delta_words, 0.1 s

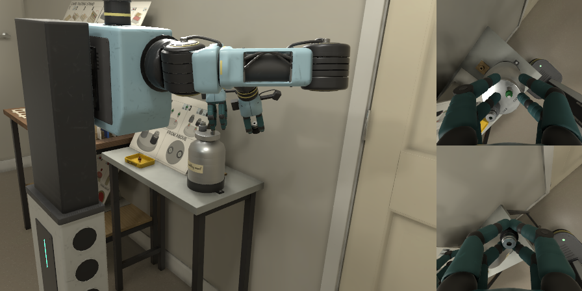R 129 314 1119, 26 85 46, 6 46 -88, 0, tips 19 -5 130, 19 7 130, -19 5 130, -19 -6 130. L 17 346 1257, 13 99 -1, -12 0 -99, 28, tips 19 22 131, 19 -22 131, -19 -22 131, -19 22 131. Base. Camera 588, 1 32 95, 100 -4 0

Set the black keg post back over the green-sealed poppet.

R left 6 away 7 tipnear 1 tipleft 1t499509495i500484492m500485492r500516492 L left 14 up 41 away 14 tipaway 1 ccw 2 tipright 1 open 39t500521500i500479500m500479500r500521500 B500500500
